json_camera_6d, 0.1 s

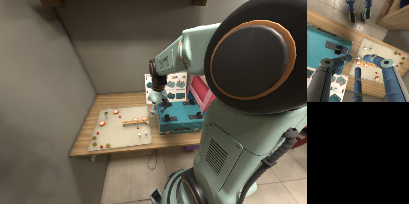R 23 49 589, -1 76 65, -100 -3 2, 33, tips 0 -25 146, 21 13 147, -21 12 146. Base. Camera 757, 0 -72 -69
{"arm": {"position": [0.023, 0.049, 0.589], "rotation": [-0.034, 0.646, -0.762, -0.999, -0.027, 0.022], "gripper": 0.033, "thumb": [0.000, -0.025, 0.146], "index": [0.021, 0.013, 0.147], "middle": [-0.021, 0.012, 0.146]}, "base": [0.000, 0.000, 0.000]}

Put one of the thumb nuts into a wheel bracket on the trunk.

{"arm": {"position": [-0.029, 0.067, 0.592], "rotation": [0.277, 0.629, -0.727, -0.961, 0.169, -0.220], "gripper": 0.034, "thumb": [0.000, -0.025, 0.146], "index": [0.022, 0.013, 0.147], "middle": [-0.021, 0.012, 0.146]}, "base": [0.000, 0.000, 0.000]}
